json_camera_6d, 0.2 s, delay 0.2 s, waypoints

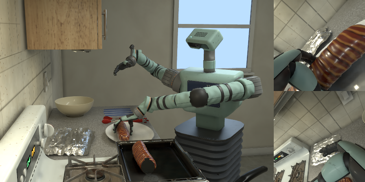R -77 -122 1697, 10 35 -93, -90 43 6, 81, tips 13 -10 103, 18 89 104, 3 90 105. L -74 216 1605, -24 96 16, 96 21 21, 75, tips 12 5 104, 17 -82 105, 3 -83 105. Camera 562, 1 -98 -20
{"right": {"position": [-0.077, -0.122, 1.697], "rotation": [-0.418, -0.833, -0.362, -0.902, 0.427, 0.061], "gripper": 0.081, "thumb": [0.013, -0.010, 0.103], "index": [0.018, 0.089, 0.104], "middle": [0.003, 0.090, 0.105]}, "left": {"position": [-0.074, 0.216, 1.605], "rotation": [-0.164, -0.202, 0.965, 0.957, 0.206, 0.206], "gripper": 0.075, "thumb": [0.012, 0.005, 0.104], "index": [0.017, -0.082, 0.105], "middle": [0.003, -0.083, 0.105]}}

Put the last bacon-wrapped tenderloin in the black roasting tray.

{"right": {"position": [-0.078, -0.122, 1.697], "rotation": [-0.418, -0.833, -0.362, -0.903, 0.426, 0.060], "gripper": 0.081, "thumb": [0.013, -0.010, 0.103], "index": [0.018, 0.089, 0.104], "middle": [0.003, 0.090, 0.105]}, "left": {"position": [-0.073, 0.218, 1.606], "rotation": [-0.164, -0.201, 0.966, 0.956, 0.209, 0.205], "gripper": 0.074, "thumb": [0.013, 0.004, 0.104], "index": [0.017, -0.082, 0.105], "middle": [0.003, -0.083, 0.106]}}
